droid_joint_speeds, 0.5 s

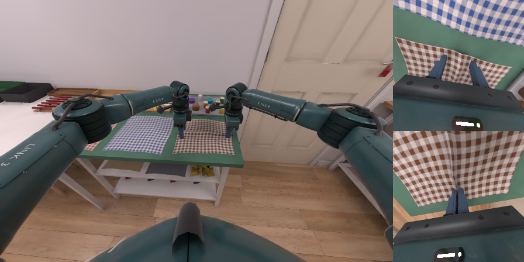R joints 82 29 -87 73 -97 88 -40, 557 -171 13, 0 -1 -100, 99 -11 0, 2. L joints 87 5 -96 49 -89 83 -52, 586 43 13, 0 1 -100, 99 -11 0, 53. Torso joints 280. Base. Camera 112 -3 435, 75 -3 -66, -4 -100 0

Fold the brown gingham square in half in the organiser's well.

[0.00, 0.00, 0.00, 0.00, 0.00, 0.00, 0.00, 0.98, -0.01, -0.01, 0.00, -0.02, 0.00, 0.00, -0.02, 0.64, 0.000, 0.000, 0.000, 0.000]
